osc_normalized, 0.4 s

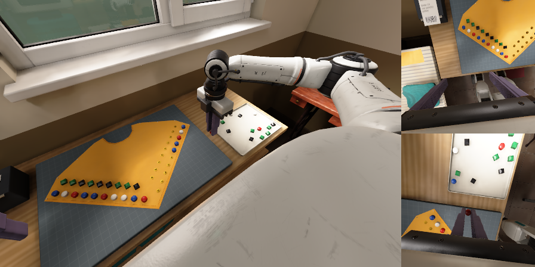R 425 -326 878, 0 -1 -100, -100 0 0, 17. L 340 230 1040, 0 0 -100, 0 -100 0, 128. Base. Camera 132 -47 1324, 52 -39 -76, -60 -80 0

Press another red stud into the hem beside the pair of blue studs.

[0.076, 0.587, -0.005, 0.000, 0.000, 0.000, 0.99, 0.000, 0.000, 0.000, 0.000, 0.000, 0.000, -1.00, 0.000, 0.000, 0.000]
